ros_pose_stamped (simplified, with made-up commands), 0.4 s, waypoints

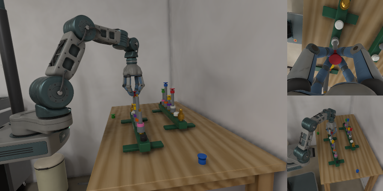R 521 144 1026, 0 0 -100, 81 -58 0, 18, tips 0 -18 156, 19 0 157, 0 19 156, -19 0 156. Base. Camera 369 -731 1150, 23 96 -16, 97 -24 -6
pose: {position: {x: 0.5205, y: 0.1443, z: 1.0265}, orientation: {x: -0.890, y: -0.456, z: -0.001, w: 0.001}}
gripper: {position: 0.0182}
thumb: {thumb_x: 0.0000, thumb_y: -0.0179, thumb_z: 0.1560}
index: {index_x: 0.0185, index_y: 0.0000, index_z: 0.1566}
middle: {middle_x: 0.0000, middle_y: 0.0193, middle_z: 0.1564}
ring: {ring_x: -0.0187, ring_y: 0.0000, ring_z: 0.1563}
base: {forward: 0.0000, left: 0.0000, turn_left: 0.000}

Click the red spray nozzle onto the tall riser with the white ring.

pose: {position: {x: 0.5202, y: 0.1433, z: 1.0153}, orientation: {x: -0.890, y: -0.456, z: 0.001, w: 0.001}}
gripper: {position: 0.0019}
thumb: {thumb_x: 0.0000, thumb_y: 0.0091, thumb_z: 0.1390}
index: {index_x: -0.0235, index_y: 0.0010, index_z: 0.1236}
middle: {middle_x: 0.0000, middle_y: -0.0221, middle_z: 0.1237}
ring: {ring_x: 0.0222, ring_y: 0.0000, ring_z: 0.1240}
